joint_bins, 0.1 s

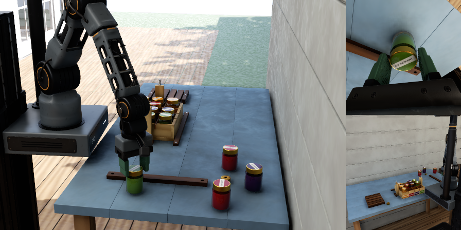R joints 41 29 120 0 31 13, 353 -254 877, 0 0 -100, -80 -60 0, 53. Torso joints 513. Base. Camera 562 -1474 1492, -8 94 -34, 100 8 1

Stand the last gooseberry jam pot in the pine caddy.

128 128 128 128 128 128 107 128 128 128 128
